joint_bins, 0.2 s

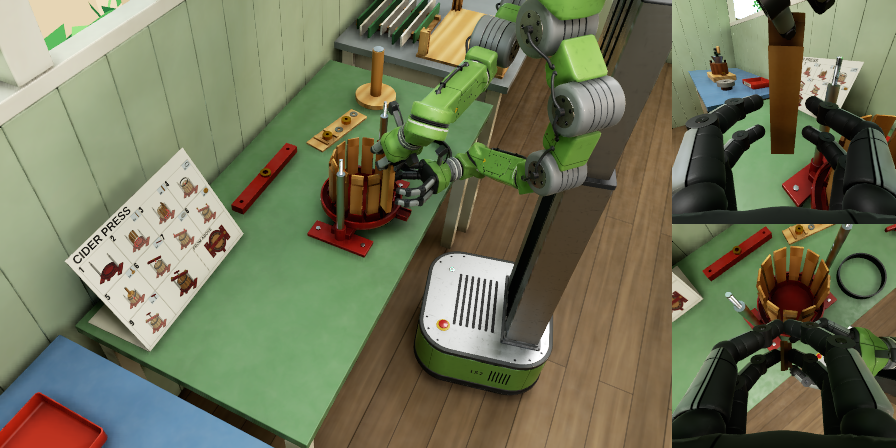R joints -71 48 29 15 94 141 -30, 372 263 337, 37 -45 -82, -77 -64 1, 0, tips 18 -6 146, 18 7 146, -18 10 147, -18 -10 147. L joints -55 -55 48 69 53 115 -10, 347 256 237, 77 64 1, 64 -77 0, 42, tips 18 29 146, 18 -29 146, -18 -29 146, -18 29 146. Torso joints 835. Base. Camera 224 1303 1228, 17 -66 -73, -97 -26 0

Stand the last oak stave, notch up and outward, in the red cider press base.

128 127 132 125 128 128 128 0 128 128 128 128 128 128 128 128 128 128 128 128 100 121 128 132 120 166 110 86 128 128 128 128 128 128 128 128 128 128 128 128 127 128 128 128
